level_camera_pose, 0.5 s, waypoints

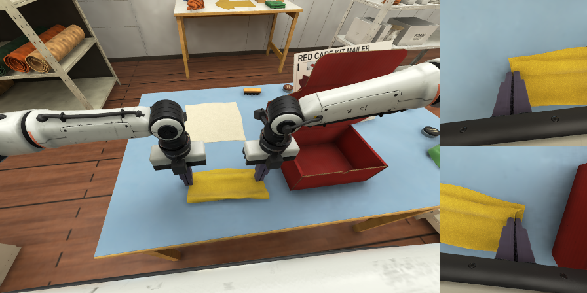R 127 471 248, 0 100 0, 99 0 13, 2. L -101 471 232, 0 100 0, 99 0 14, 2. Base. Head -6 52. Camera 488, 0 78 62, 100 0 0
R532618312500600500599500513002 L475618308500600500599500514002 B500500500 E500500

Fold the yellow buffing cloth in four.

R532615313500600500599500513000 L474615309500600500599500514006
